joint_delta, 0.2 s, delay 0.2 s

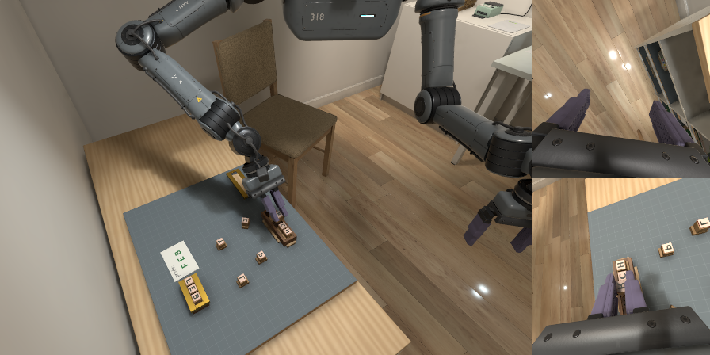R joints 52 60 -87 112 -25 -25 -92, 473 -184 88, 46 40 -79, 50 -85 -14, 17. L joints 29 2 2 79 25 -106 146, 593 287 134, 8 -10 -99, -13 -99 9, 94. Torso joints 614. Base. Camera 972 -208 710, -71 -1 -70, 0 100 -2

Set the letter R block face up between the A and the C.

R484489493477521507483483 B500500500
